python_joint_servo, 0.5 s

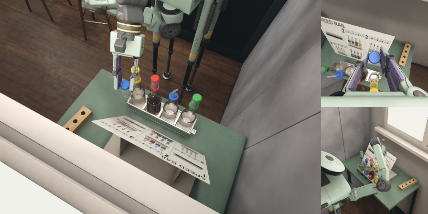R joints 46 115 -50 100 -81 96 43, 710 122 360, 54 21 -82, 37 -93 1, 30. Torso joints 573. Base. Camera 932 362 847, -40 -20 -90, -54 84 5
arm.servo_j([0.804, 1.999, -0.870, 1.754, -1.409, 1.676, 0.748])
arm.gripper.move(0.030)
torso.move(0.573)
base.move(0.000, 0.000, 0.000)

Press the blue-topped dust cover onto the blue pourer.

arm.servo_j([0.592, 2.123, -0.809, 1.803, -1.346, 1.768, 1.025])
arm.gripper.move(0.000)
